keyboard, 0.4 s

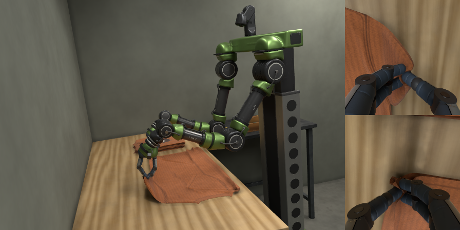R -198 594 1830, -18 98 -3, 90 18 39, 0, tips 0 -9 145, 12 3 147, -12 3 146. L -181 539 1316, -16 99 -4, -99 -16 -5, 0, tips 0 8 145, 12 -4 147, -12 -5 147. Base. Camera 646, -2 20 98, 99 12 0

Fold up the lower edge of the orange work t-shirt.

R> d16 r7 w3 k1 j4 L> d49 r20 w10 k1 j4
